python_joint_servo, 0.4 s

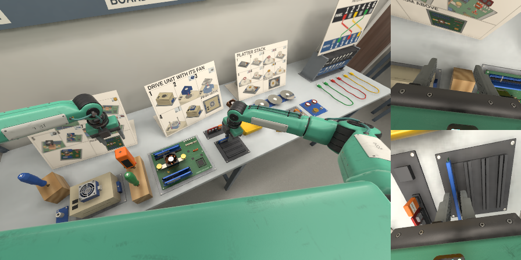R joints 54 45 -79 96 63 -77 -56, 551 -246 889, 0 1 -100, -95 -31 0, 18. L joints 82 57 -103 106 -101 73 -110, 541 312 999, 0 1 -100, 31 -95 -1, 70. Torso joints 800. Base. Camera 128 -9 1581, 58 -8 -81, -13 -99 0
right.servo_j([0.939, 0.788, -1.387, 1.683, 1.098, -1.346, -0.978])
right.gripper.move(0.018)
left.servo_j([1.429, 0.990, -1.792, 1.856, -1.757, 1.276, -1.925])
left.gripper.move(0.070)
torso.move(0.800)
base.move(0.000, 0.000, 0.000)

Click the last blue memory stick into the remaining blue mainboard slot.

right.servo_j([0.938, 0.789, -1.388, 1.688, 1.090, -1.342, -0.972])
right.gripper.move(0.000)
